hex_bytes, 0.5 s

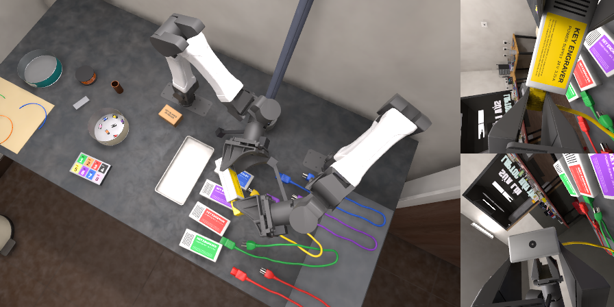R -8 769 180, -32 8 -94, 47 88 -8, 58. L 22 735 80, -90 41 -14, 42 91 -4, 25. Camera 962, 0 96 29, 100 0 0

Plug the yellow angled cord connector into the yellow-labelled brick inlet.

8038107F37EF7FD7DA5C78308138157F97D0828CC7
